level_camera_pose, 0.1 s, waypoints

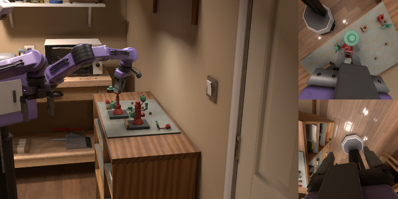R -420 482 1375, 0 100 0, -74 0 -67, 94. L -159 538 1957, -28 95 17, 53 0 85, 23. Camera 696, 0 29 96, 100 -2 0
R395621594500600500426500433094 L460635739472595517553500585023

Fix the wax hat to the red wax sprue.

L461637739472595517554500584013
